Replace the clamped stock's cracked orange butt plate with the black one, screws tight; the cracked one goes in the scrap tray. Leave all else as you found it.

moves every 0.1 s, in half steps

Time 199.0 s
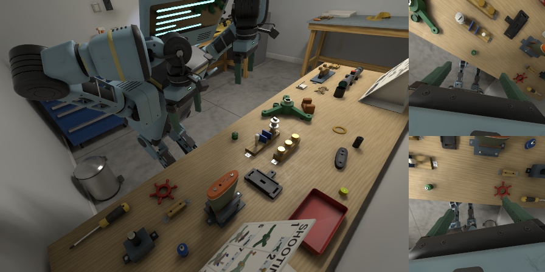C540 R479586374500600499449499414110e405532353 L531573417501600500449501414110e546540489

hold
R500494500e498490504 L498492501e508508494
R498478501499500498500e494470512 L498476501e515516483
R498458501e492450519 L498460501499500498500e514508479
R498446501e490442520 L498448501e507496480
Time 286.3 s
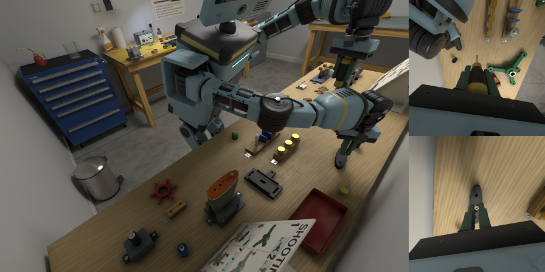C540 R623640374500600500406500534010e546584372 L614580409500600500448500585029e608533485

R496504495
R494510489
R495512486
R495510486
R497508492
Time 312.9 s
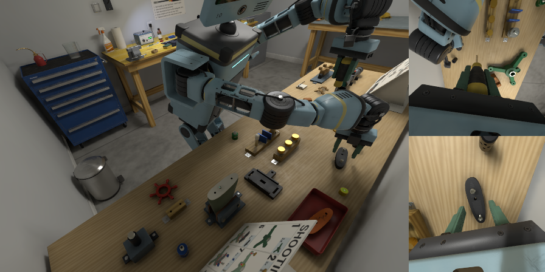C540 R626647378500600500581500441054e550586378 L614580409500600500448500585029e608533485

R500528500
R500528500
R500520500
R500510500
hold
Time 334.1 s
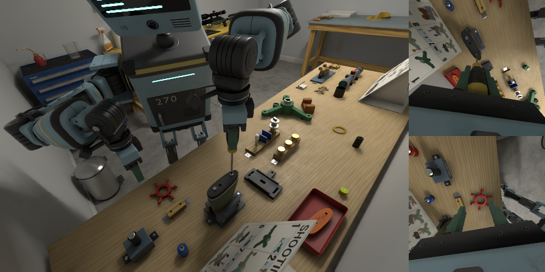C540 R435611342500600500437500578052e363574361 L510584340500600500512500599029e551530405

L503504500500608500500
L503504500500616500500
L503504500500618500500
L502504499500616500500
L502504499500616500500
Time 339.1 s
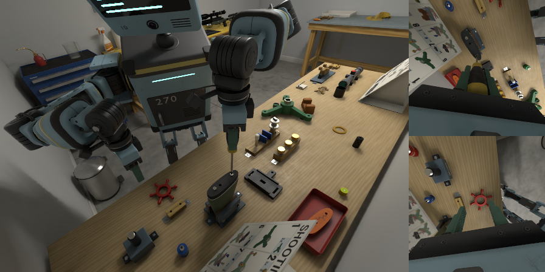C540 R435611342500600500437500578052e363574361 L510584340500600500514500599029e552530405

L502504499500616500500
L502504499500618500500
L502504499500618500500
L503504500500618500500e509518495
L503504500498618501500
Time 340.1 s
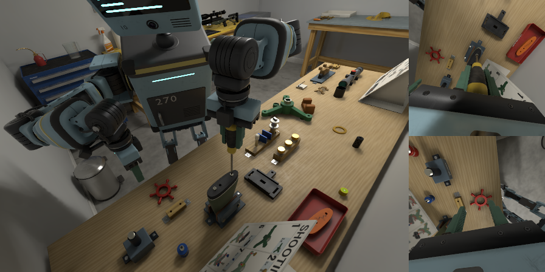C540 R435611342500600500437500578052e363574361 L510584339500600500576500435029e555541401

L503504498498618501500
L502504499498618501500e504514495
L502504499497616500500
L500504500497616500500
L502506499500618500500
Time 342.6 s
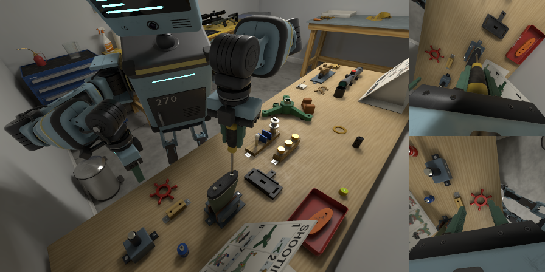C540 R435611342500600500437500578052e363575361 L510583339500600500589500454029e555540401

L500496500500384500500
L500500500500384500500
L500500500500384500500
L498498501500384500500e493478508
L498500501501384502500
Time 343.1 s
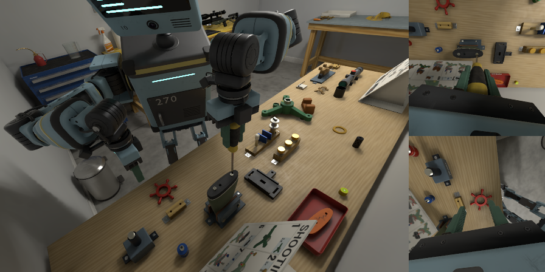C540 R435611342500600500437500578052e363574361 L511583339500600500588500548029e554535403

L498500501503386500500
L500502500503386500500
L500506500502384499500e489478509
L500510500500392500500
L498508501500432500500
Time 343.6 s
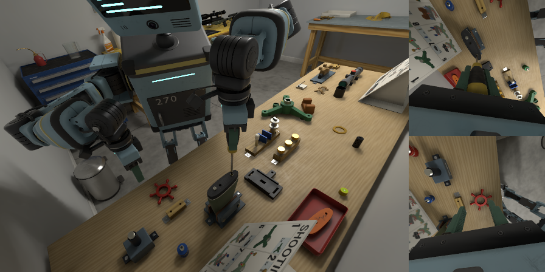C540 R435611342500600500437500578052e363574361 L510584340500600500496500600029e551530405

L500506500
hold
hold
L500506500500548500500
L500506500500596500500
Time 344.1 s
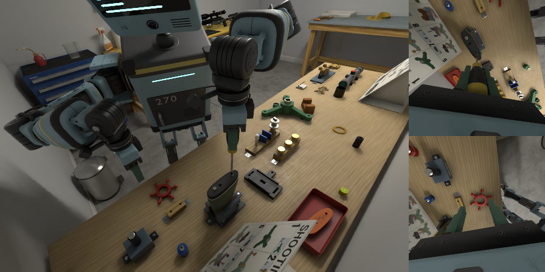C540 R435611342500600500437500578052e363574361 L510584340500600500515500599029e552531405

L502508499500616500500
L502508499500616500500
L503508500500616500500
L503508500498618501500e511518494
L504508499500618500500e508514497
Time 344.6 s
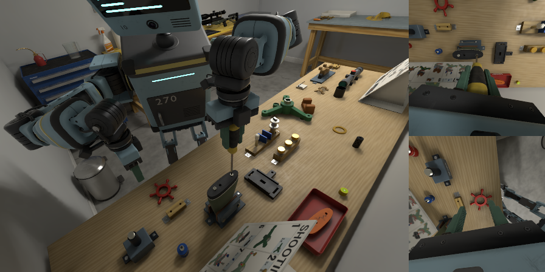C540 R435611342500600500437500578052e363574361 L510584340500600500594500535029e554536403

L503508498500618500500
L502508499499618498500
L502508499499618498500
L503508498500618500500
L503508498500618500500
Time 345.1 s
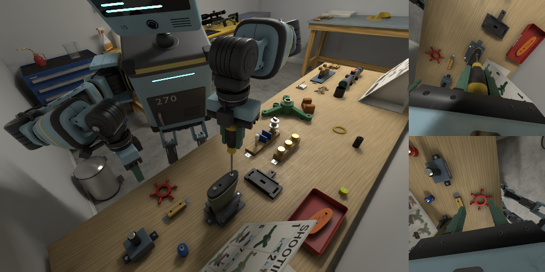C540 R435611342500600500437500578052e363574361 L510584339500600500576500435029e555541401

L503508498498618501500
L502508499498618501500e505514496
L502508499498618501500e505512496
L500508497499618498500e504514495
L500508497500618500500e503516498
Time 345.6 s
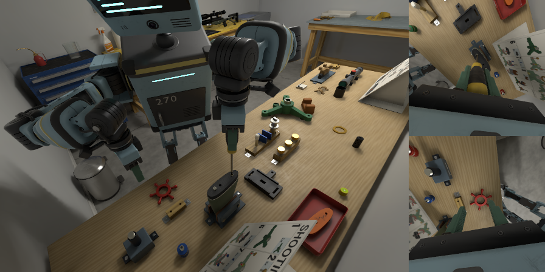C540 R435611342500600500437500578052e363574361 L510584339500600500479500402029e556544400

L502508499498618501500
L502508499498618501500
L502508499498618501500
L500508500500618500500
L500508500500610500500
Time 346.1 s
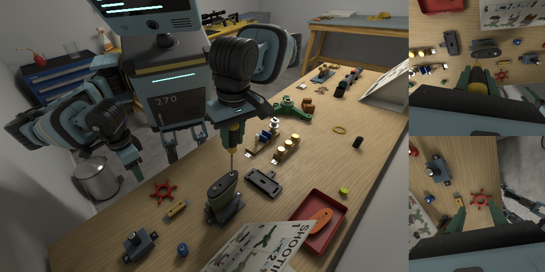C540 R435611342500600500437500578052e363574361 L510584339500600500404500471029e556548399

L500500500500570500500
L502492499501520502500
L502490499501458502500
L500494500500410500500e499482506
L500498500500390500500
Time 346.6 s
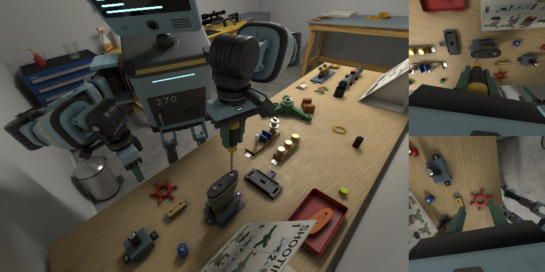C540 R435611342500600500437500578052e363574361 L510583339500600500414500450029e556547399

L502498499500386500500
L502500499502384499500
L500500500502384499500
L500500500500384500500
L500500500500384500500e500486507
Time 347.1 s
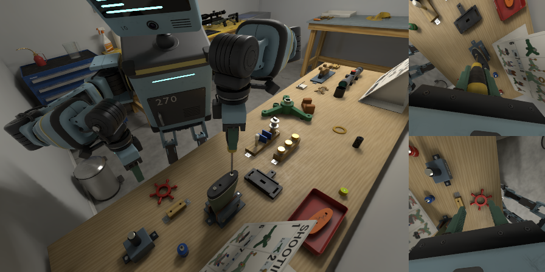C540 R435611342500600500437500578052e363574361 L510583339500600500503500400029e555544400

L501500502500384500500
L500498500500384500500
L502502499501386502500e498482507
L500498500501386502500
L500498500500384500500
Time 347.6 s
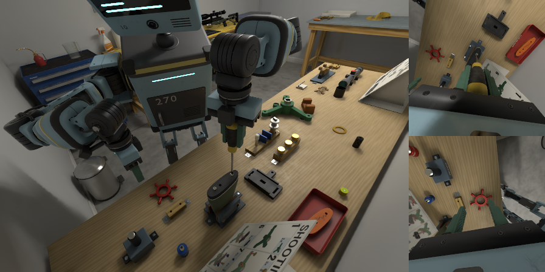C540 R435611342500600500437500578052e363574361 L511583339500600500589500454029e555539402

L501500502502384499500
L500500500502384499500
L498500501500384500500
L498500501500386500500e492476509
L498498501501386502500
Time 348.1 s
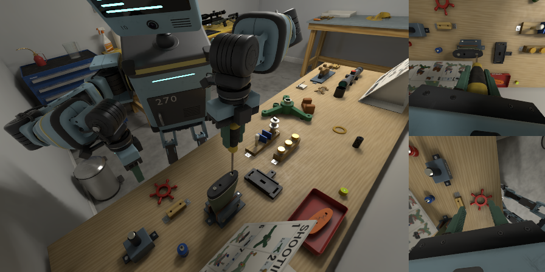C540 R435611342500600500437500578052e363574361 L511583339500600500583500556029e554535403

L498498501503384500500
L500498500502384499500
L500506500500384500500
L500514500500392500500
L500510500500432500500
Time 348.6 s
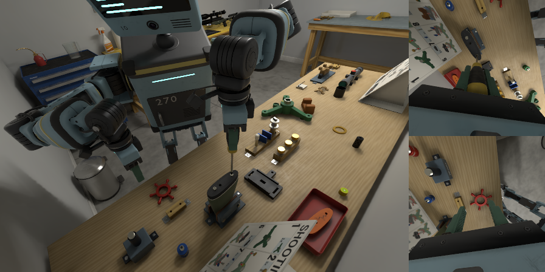C540 R435611342500600500437500578052e363574361 L510584340500600500496500600029e552530405

L500506500500474500500
hold
hold
L502506499500526500500
L502506499500550500500
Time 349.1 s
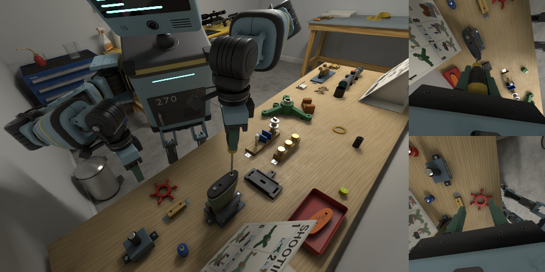C540 R435611342500600500437500578052e363574361 L510584340500600500503500600029e552530405

L502508499500560500500
L502508499500560500500
L502508499500560500500
L502508499500562500500e505510496
L502508499500562500500e505510496
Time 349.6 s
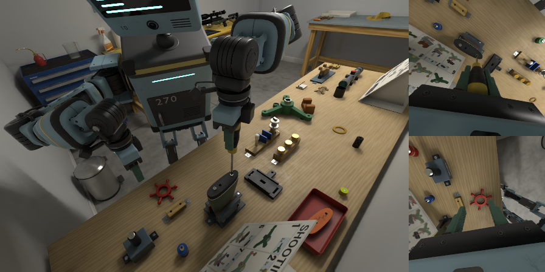C540 R435611342500600500437500578052e363574361 L510584340500600500555500584029e553533404

L502508499500564500500e505510496
L502508499500582500500
L502508499499606498500
L502508499499616498500
L503508498500618500500
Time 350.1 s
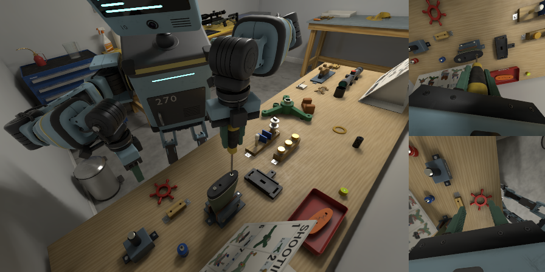C540 R435611342500600500437500578052e363574361 L510584339500600500599500513029e554537402

L503508498500618500500
L502508499498618501500e506516495
L502508499497616500500
L502508499497616500500
L503508498500618500500
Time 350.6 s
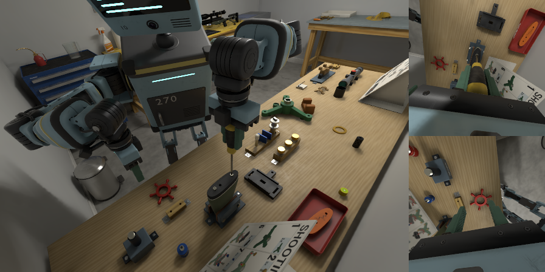C540 R435611342500600500437500578052e363574361 L510584340500600500559500420029e556541401

L502508496500618500500
L502508499500618500500
L502508499497618500500e505512496
L502508499498618501500e504510499
L502508499498616501500
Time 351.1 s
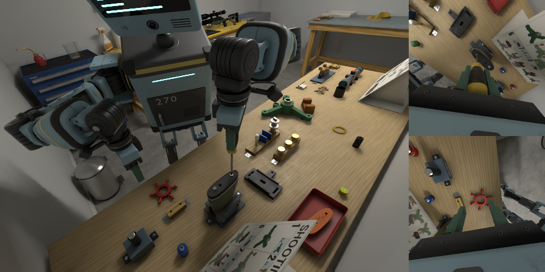C540 R435611342500600500437500578052e363574361 L510585339500600500458500409029e556545400

L500508500500618500500
L500508500500618500500
L500508500500618500500
L502508499500610500500
L502508499500570500500
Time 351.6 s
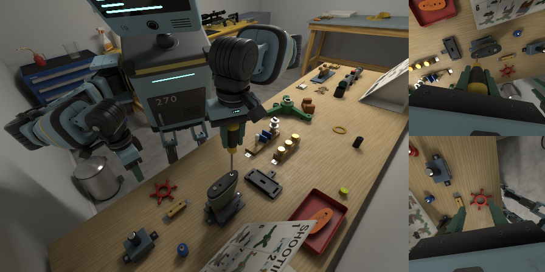C540 R435611342500600500437500578052e363574361 L510584339500600500401500487029e556548398

hold
L502508499500506500500
hold
L500506500
L500500500
L502492499501494502500
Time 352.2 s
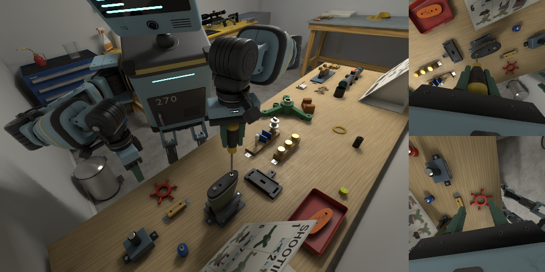C540 R435611342500600500437500578052e363574361 L510584339500600500400500492029e556549398

L502490499501454502500e497486502
L500494500500410500500e498484504
L500498500502388499500
L500500500502386499500
L502500499500384500500e501486504
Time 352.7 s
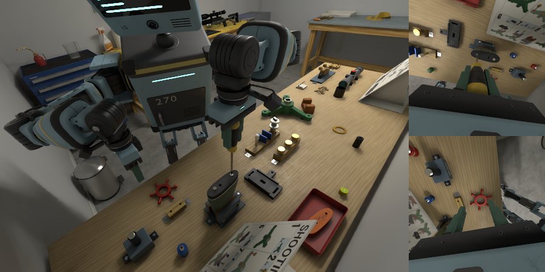C540 R435611342500600500437500578052e363574361 L510583339500600500434500425029e556546399

L502500499500384500500
L500498500500384500500
L500500500500384500500
L500500500500386500500e496482505
L500500500501386502500
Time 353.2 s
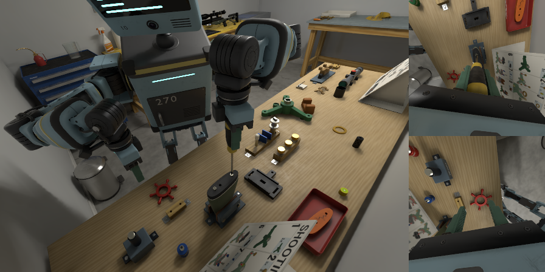C540 R435611342500600500437500578052e363574361 L510583339500600500534500406029e555542400

L501498502501384502500
L501498502500384500500
L500500500502384499500
L500500500502384499500e492478506
L500500500500386500500
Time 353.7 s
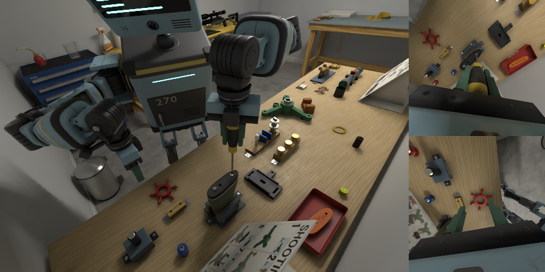C540 R435611342500600500437500578052e363574361 L511583339500600500599500485029e554538402

L500500500500386500500
L498502501501386502500
L498498501502384499500
L498498501502384499500e487474510
L500500500500384500500
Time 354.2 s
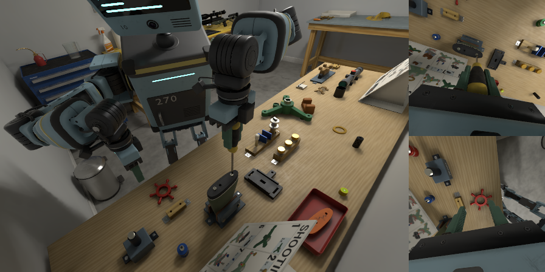C540 R435611342500600500437500578052e363574361 L510583339500600500561500579029e553533404

L500506500500384500500
L500512500501392502500
L500510500501432502500
L500506500500474500500
hold
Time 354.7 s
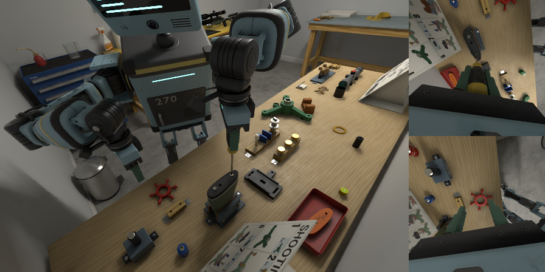C540 R435611342500600500437500578052e363574361 L510585340500600500492500600029e551530405

hold
L500506500500526500500
L500506500500550500500
L502508499500560500500
L502508499500560500500
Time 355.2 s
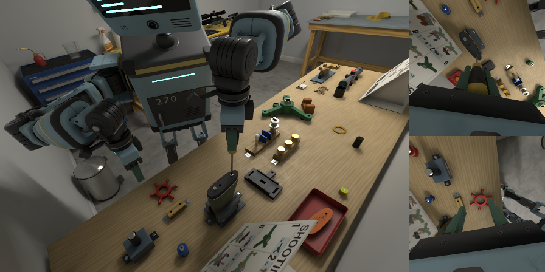C540 R435611342500600500437500578052e363574361 L510585340500600500519500598029e552531405

L502508499500562500500
L502508499500562500500
L502508499500560500500
L502508499500564500500
L502508499500584500500e505512496
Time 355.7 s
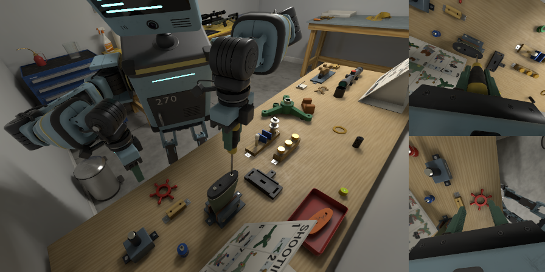C540 R435611342500600500437500578052e363574361 L510585340500600500568500573029e553535403

L502508499500606500500e506516495
L502508499499616498500e508520494
L502508499499618498500e508520494
L503508498500618500500e508522494
L503508498500618500500e507522492
